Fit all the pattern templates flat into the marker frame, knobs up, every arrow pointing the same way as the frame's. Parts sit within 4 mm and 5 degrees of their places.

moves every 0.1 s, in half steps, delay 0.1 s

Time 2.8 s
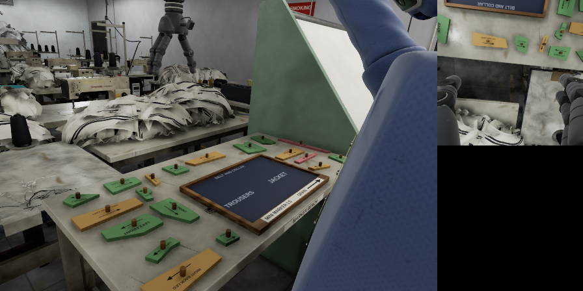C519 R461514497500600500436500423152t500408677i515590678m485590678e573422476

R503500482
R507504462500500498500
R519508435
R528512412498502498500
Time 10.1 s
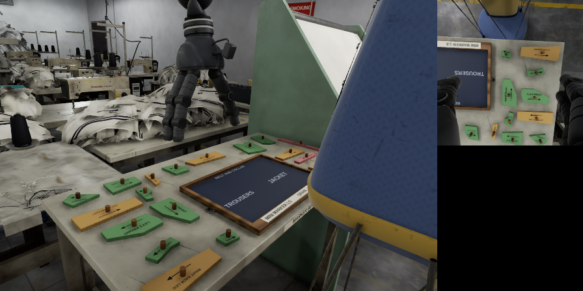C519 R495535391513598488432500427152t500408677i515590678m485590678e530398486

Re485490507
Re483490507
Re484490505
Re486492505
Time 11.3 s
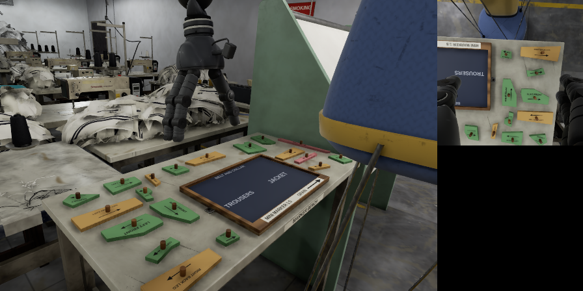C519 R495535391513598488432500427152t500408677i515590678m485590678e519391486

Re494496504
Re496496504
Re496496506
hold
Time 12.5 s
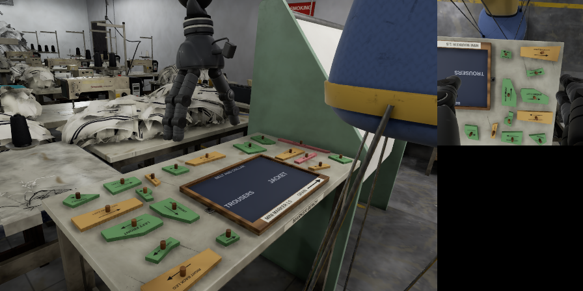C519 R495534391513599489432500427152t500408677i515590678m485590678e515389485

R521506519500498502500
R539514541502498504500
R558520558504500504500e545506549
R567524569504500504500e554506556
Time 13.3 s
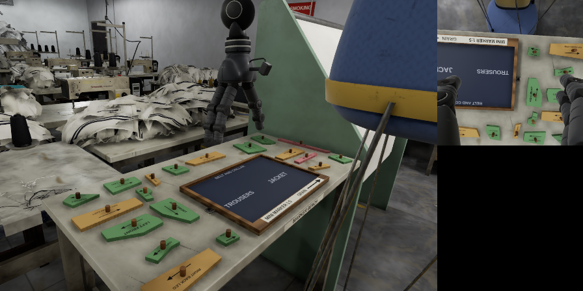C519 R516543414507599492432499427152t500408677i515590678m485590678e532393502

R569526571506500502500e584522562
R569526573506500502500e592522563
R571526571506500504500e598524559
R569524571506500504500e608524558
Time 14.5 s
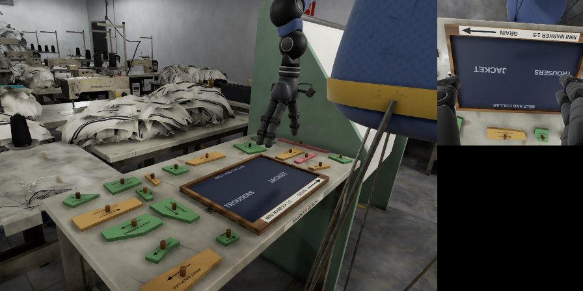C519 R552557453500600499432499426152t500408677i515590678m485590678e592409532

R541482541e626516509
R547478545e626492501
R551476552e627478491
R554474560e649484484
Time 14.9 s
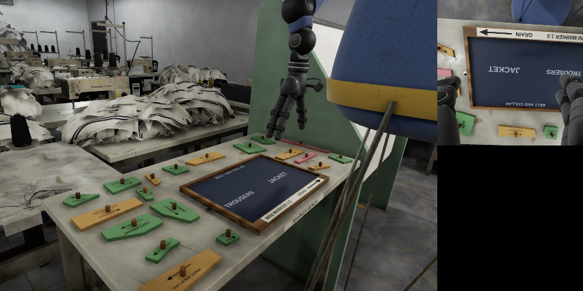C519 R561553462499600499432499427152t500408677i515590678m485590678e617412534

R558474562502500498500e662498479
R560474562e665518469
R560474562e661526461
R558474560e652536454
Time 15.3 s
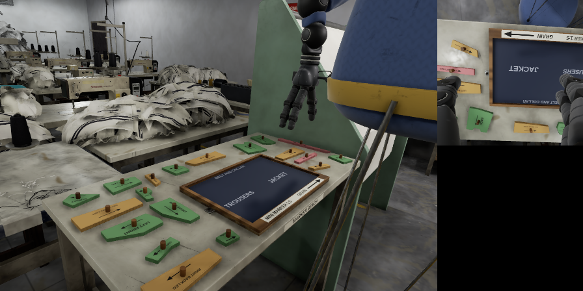C519 R574548476499600499432499426152t500408677i515590678m485590678e650411529

R554474560e638548449
R554476558e632562443
R554476560e625574438
R547478549
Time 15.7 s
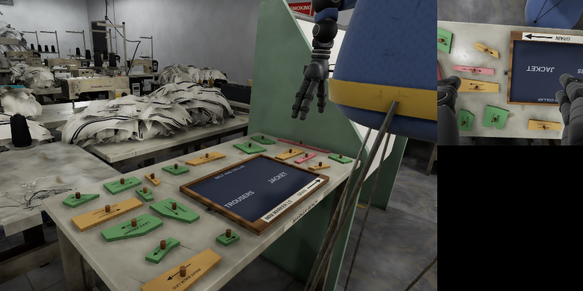C519 R586543489499600499433498426152t500408677i515590678m485590678e681421518

R530486530
R515492517
R509492513
R509492511
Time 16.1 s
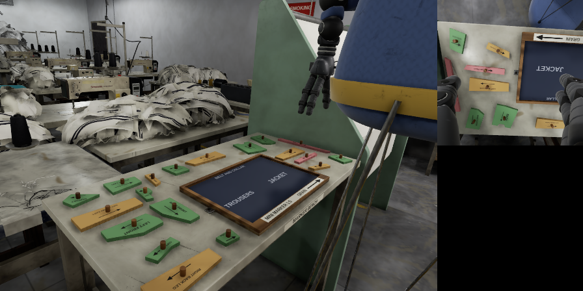C519 R592541496499600499432499426152t500408677i515590678m485590678e694431510

R511492509
R514494507
R512494507
R509492509
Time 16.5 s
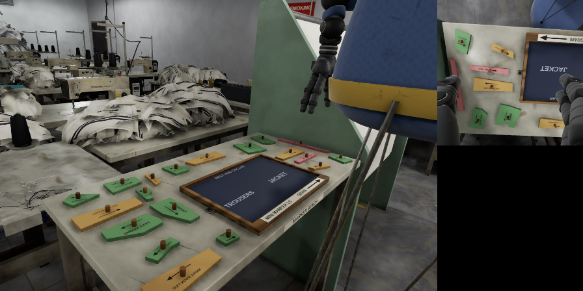C519 R594540499500600499432499426152t500408677i515590678m485590678e698435507

R509492511
R509492511
R511492509
R513492509
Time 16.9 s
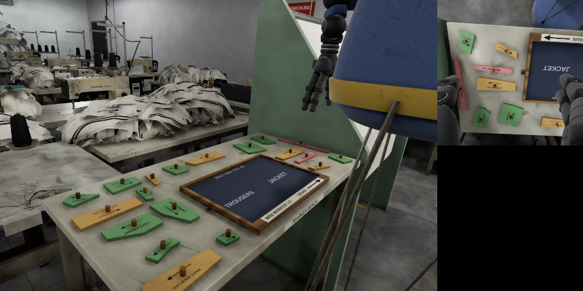C519 R596539501500600499432499426152t500408677i515590678m485590678e701437505

R517492515
R519490519
R521488519
R523488520
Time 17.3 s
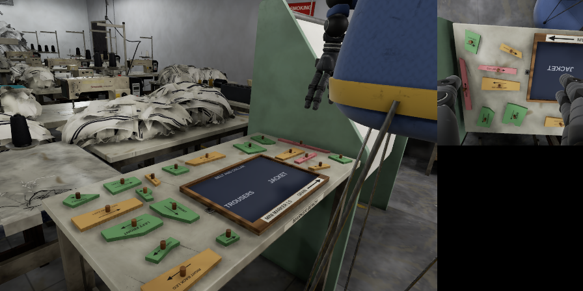C519 R600537505500600499432499426152t500408677i515590678m485590678e705437502

R521488519e525484482
R519488519e521484483
R519490517e521488483
R519492517e521492483
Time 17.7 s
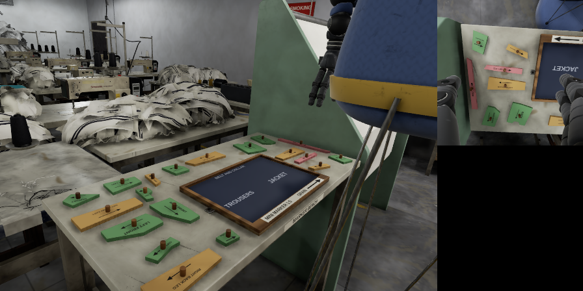C519 R605536510500600499432499426152t500408677i515590678m485590678e709434499

R511492511
R504494500
hold
hold
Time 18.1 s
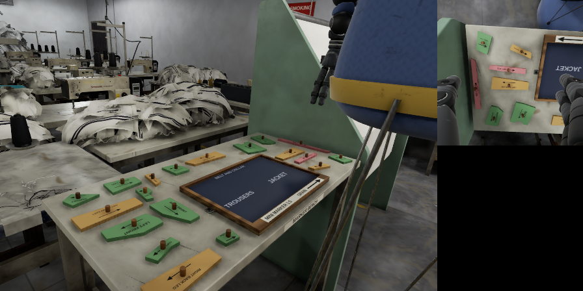C519 R607535512500600500432500426152t500408677i515590678m485590678e711433497

hold
hold
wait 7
R500504504500506500500t500502500i500498500m500498500
R499510510500512500500t500511500i500489500m500489500
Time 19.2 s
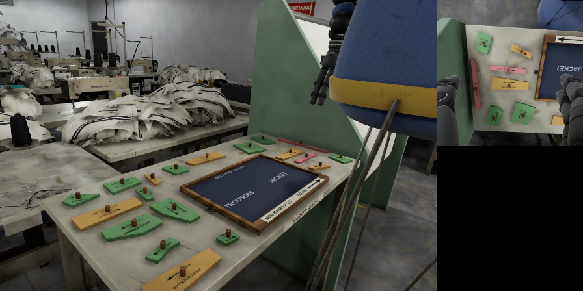C519 R607535512500600500432500426152t500408677i515590678m485590678e711433497

R500522522502520502500t500512500i500488500m500488500
R502534534504530502500t500511499i500489499m500489499
R501538538504534502500t500508499i500490499m500490499
R499538540504534502500t500506500i500489500m500489500
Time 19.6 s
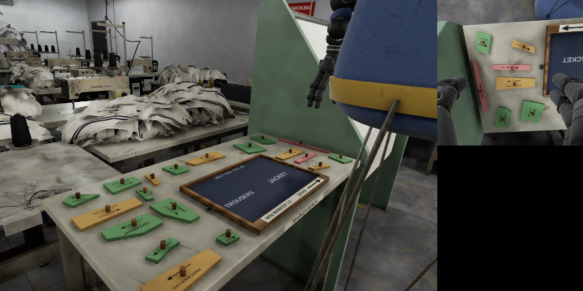C519 R607540518499600501422500437135t500420677i515578678m485578678e710433498

R501538540504534502500t500506500i500488500m500488500
R501538538504536502500t500506500i500488500m500488500
R501538538504536502500t500507500i500488500m500488500
R499538538504534500500t500508500i500488500m500488500
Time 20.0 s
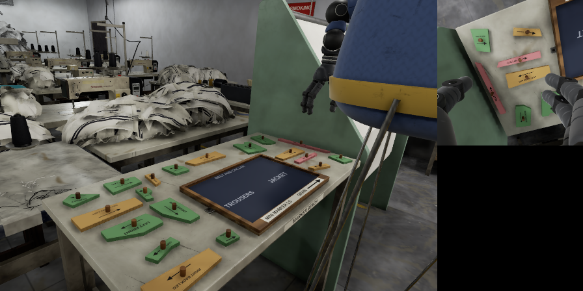C519 R607549527499600503408500460113t500429677i515564678m485564678e708433500

R499538540504534500500t500509500i500488500m500488500
R499538540506534502500t500509500i500488500m500488500
R501538540506534502500t500509500i500488500m500488500
R501538538504536500500t500509500i500488500m500488500
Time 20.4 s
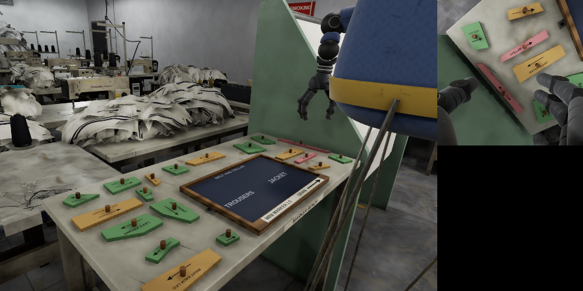C519 R607559537499600505401500485088t500439677i515550678m485550678e704433503

R499538538504536500500t500509500i500488500m500488500
R499538540506534500500t500510500i500488500m500488500
R499538540504534498500t500512500i500488500m500488500
R499538538504534498500t500512500i500488500m500488500
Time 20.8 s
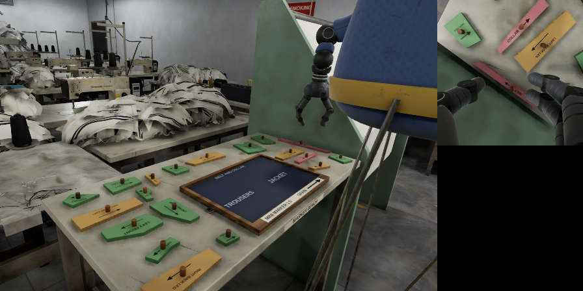C519 R607568546501600508401500511063t500449677i515536678m485536678e698435507

R499536538504534500500t500512500i500489500m500489500
R501538540504534500500t500512500i500495500m500495500
R499538540504534498500t500512500i500495500m500495500
R499538540504536498500t500513500
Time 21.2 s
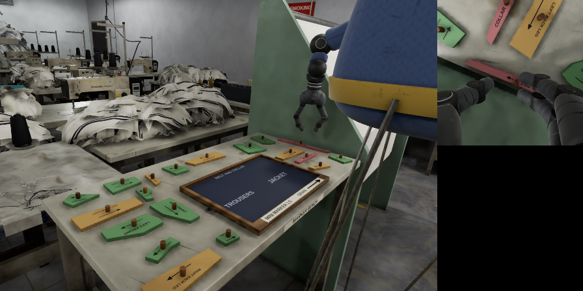C519 R607577555504600509407501537036t500464677i515523678m485523678e691437512

R499538538504534498500t500502499i500497499m500497499
R499534536504532498500t500509496i500491497m500491497
R500524524504524498500t500502500i500499500m500499500
R499512512502514500500t500511497i500494498m500494498
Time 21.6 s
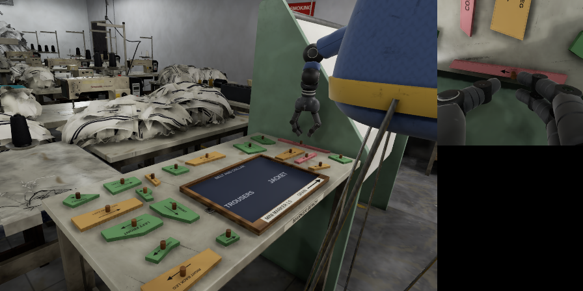C519 R607586564508599509419501559022t500474676i515519677m485519677e683440517

R500502504502506500500t500516494i500490496m500490496
Rt500498501i500502501m500502501
Rt500494504i500507503m500507503
Rt500491505
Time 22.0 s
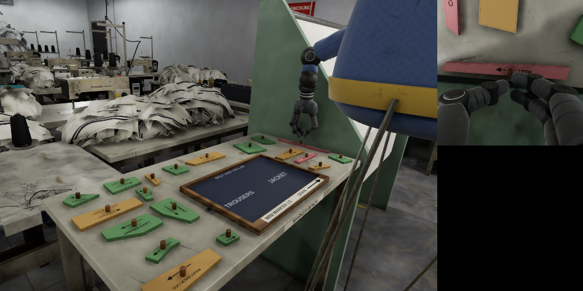C519 R607588566509599510424501564002t500487672i515511675m485511675e681441518

hold
Ri500502500m500502500
R500496498
hold
R500494498
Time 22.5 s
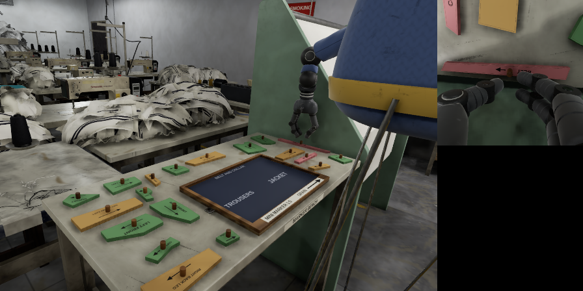C519 R607588567509599510423501564020t500478677i515520678m485520678e681441518

hold
hold
hold
R502506496
R502516496t500504500i500496500m500496500e483502509
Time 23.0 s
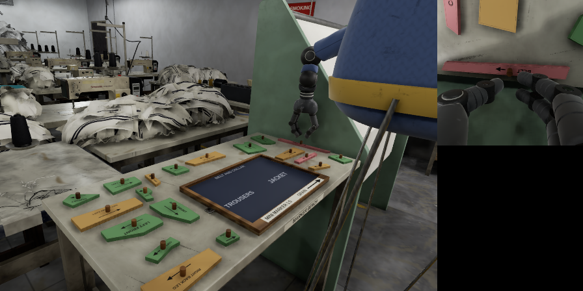C519 R607588567509599510423501564020t500478677i515521678m485521678e681441518

R502524496t500503499i500498499m500498499
R498522498t500503500i500497500m500497500
R500520496t500502500
R500512496t500503499i500498500m500498500
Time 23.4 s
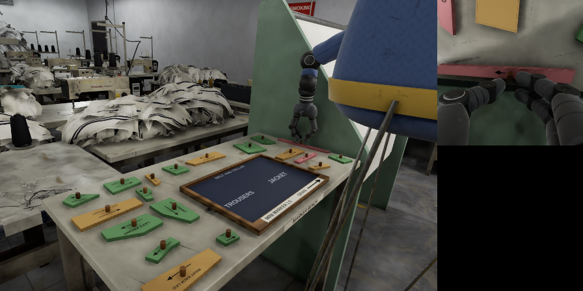C519 R608593567509599510423501564015t500481676i515518677m485518677e678442519

R502504496t500501500i500499500m500499500
hold
R500498496
Rt500503500i500497500m500497500
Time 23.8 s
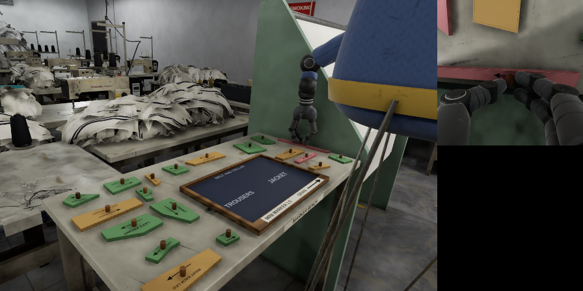C519 R608595566509599510423501564012t500483676i515517678m485517678e678443520

Rt500505500i500496500m500496500
Ri500496500m500496500
Rt500502500i500496500m500496500
Rt500499500i500501500m500496500
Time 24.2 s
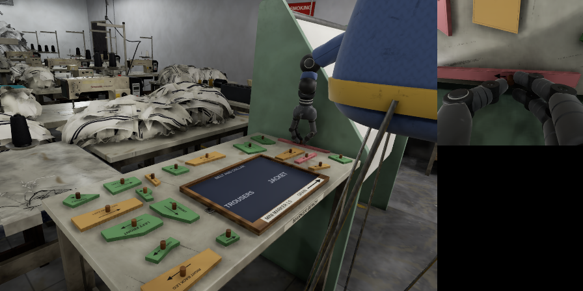C519 R608595566509599510423501564006t500485677i515514678m485514678e678443520

Ri500501500m500496500
Rm500495500
Rt500503499i500498500m500500499
R500494498t500505498i500496499m500499499
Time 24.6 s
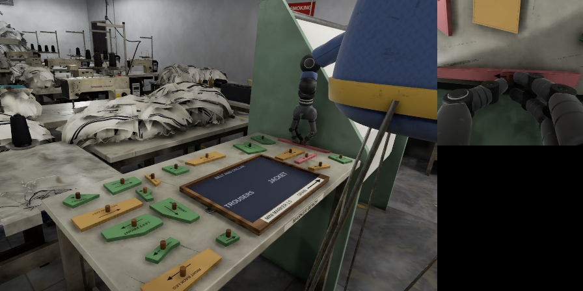C519 R608595566509599510423501564005t500484677i515515678m485509678e678443520

R500490498
R500484498
R500470496t500503499
R500460496
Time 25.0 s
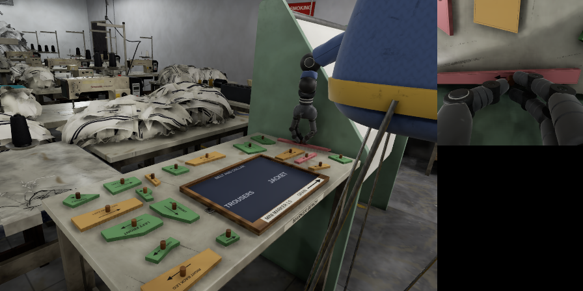C519 R608594566509599510423501564002t500487676i515514678m485508677e678442519

R500458498i500496499
R500464498
R500478498
R500490498
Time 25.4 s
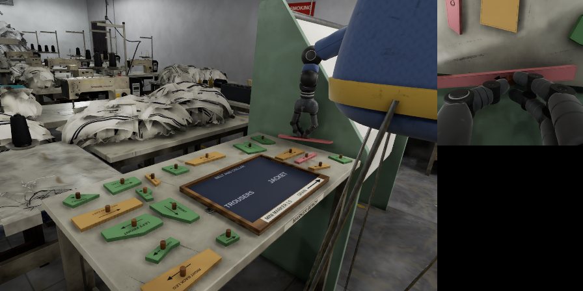C519 R608586566509599510423500564001t500487676i515514678m485508677e682440518

hold
hold
R489484485500496500500
R476470472500490500500
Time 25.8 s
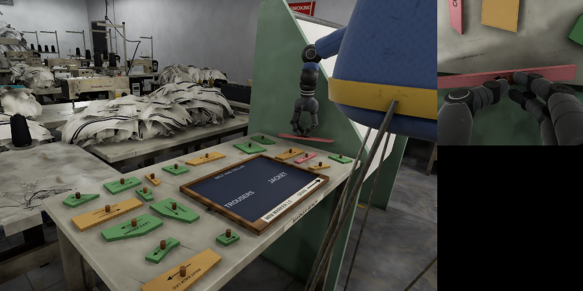C519 R608585566509599510423501564001t500487676i515514678m485508677e682440518

R453470451502482500500
R435480431502474500500i500495498
R423488418500470500500
R421494418500470502500e465506518
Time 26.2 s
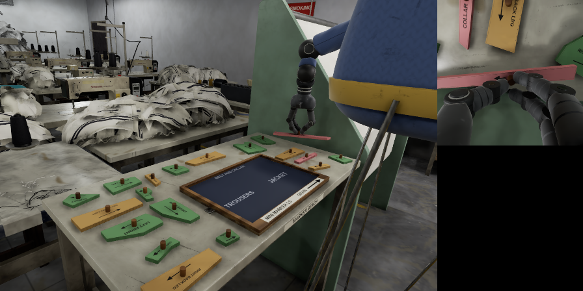C519 R598581557507599512416500554001t500487676i515514678m485508677e681440518

R421498418500470502500e458502521
R423496418498470502500
R424496417498470502500
R424498417500470502500
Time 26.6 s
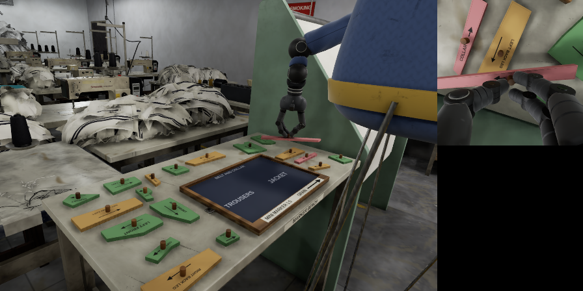C519 R581580540504599513406499534001t500487676i515514678m485508677e672441522

R423498418500470502500
R421496418498470502500e438512522
R421496418498470502500e432512521
R421496418500468502500e430512521
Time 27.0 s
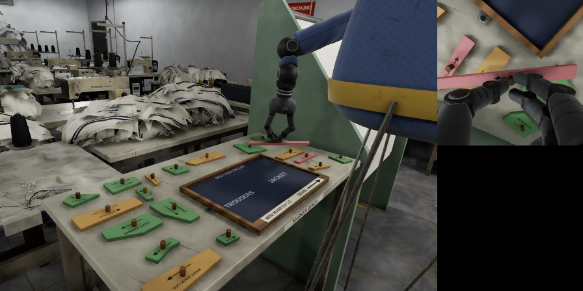C519 R564581523500599513401498512001t500487676i515514678m485508677e659444527

R423498418500470502500e425514519
R423496418498470502500
R423496418498470502500
R423498418498470502500
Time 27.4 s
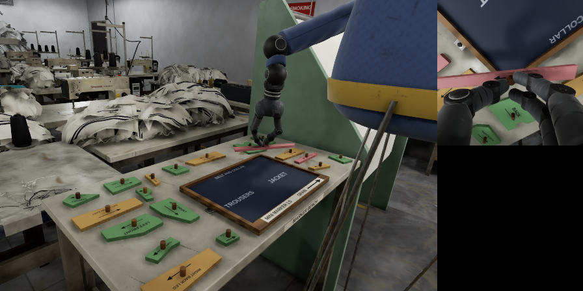C519 R547580506496599512401497489001t500487676i515514678m485508677e641447532

R423498418498470502500e409516508
R421496418500468502500e405514505
R421494418500468502500e404514501
R423496418498470502500e404516495
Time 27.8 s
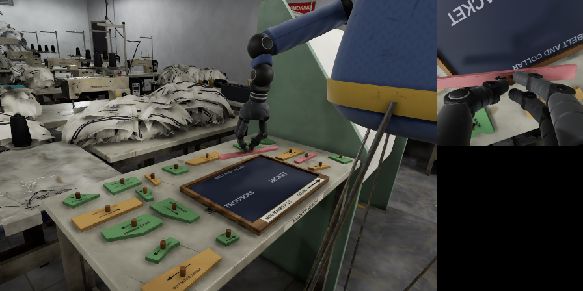C519 R530580489492599510406496466001t500487676i515514678m485508677e620451534

R423496418498470502500e406514493
R423498418498470502500e405518487
R423500420498470502500e405518483
R429506427498472502500e413520480
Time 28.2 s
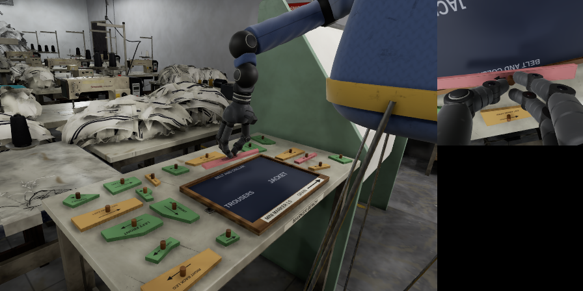C519 R513580472489599507416495446001t500487676i515514678m485508677e597454532

R448520446500480502500
R472536466500488502500
R489534483
R498522494
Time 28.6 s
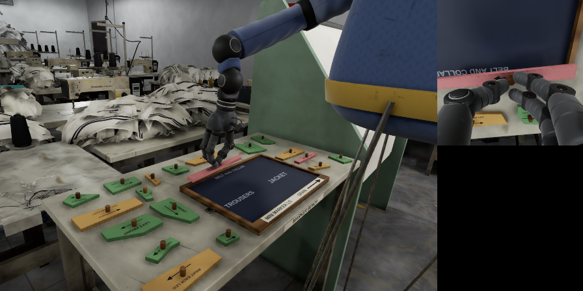C519 R501585460488599505426494433001t500487676i515514678m485508677e581460528

R502510498
hold
hold
hold
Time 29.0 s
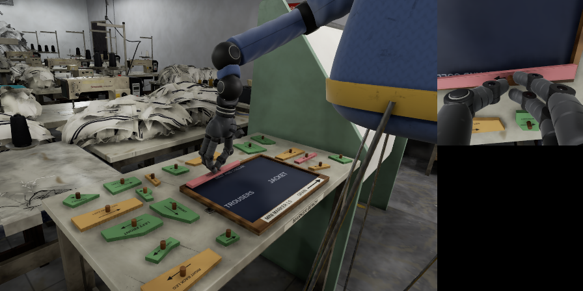C519 R501589460487599504426494433001t500487676i515514678m485508677e581462528

R498502498498502498500
R498508498
R500512498
R502512498
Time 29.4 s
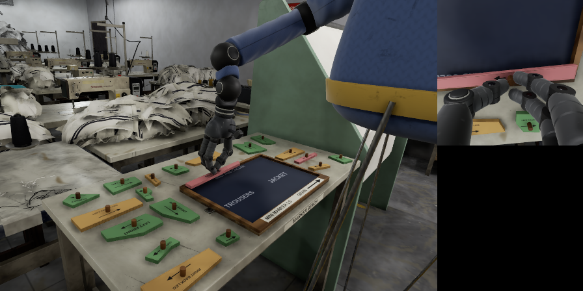C519 R501590460488599503425494434001t500487676i515514678m485508677e581463528

R500510498
R496506498
R494504498
R494502500
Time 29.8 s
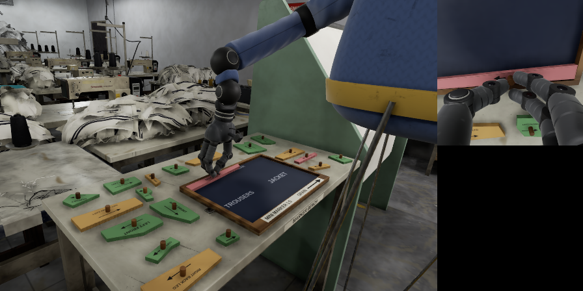C519 R501593460488599503425494434001t500487676i515514678m485508677e581465527

hold
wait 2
Rt500501500i500498499
Rt500501500i500499500
Rt500498500i500502500m500502500
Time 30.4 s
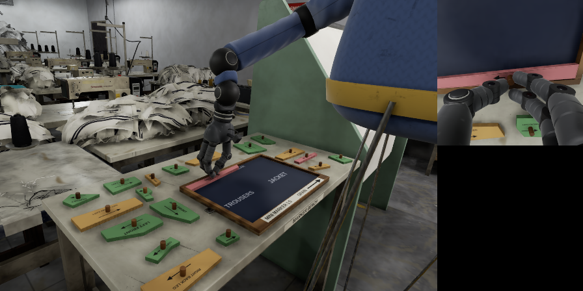C519 R500593460488599503425494434002t500487676i515513678m485508677e581465527

Rt500497500i500503500m500503500
Rt500497500i500504500m500504500
Ri500502500
Rt500498500
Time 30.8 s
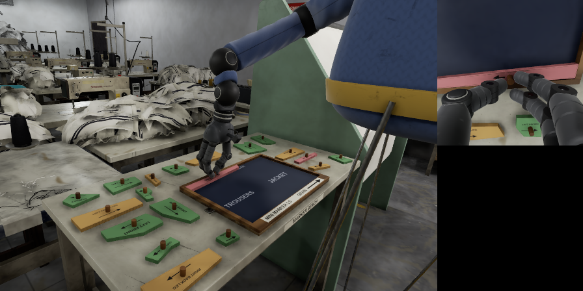C519 R500593460488599503425494434007t500484676i515516678m485511677e581465527

hold
R500490496t500494500i500504500m500507501
R500478496e498484502
R491462491500504498500t500497500m500507501
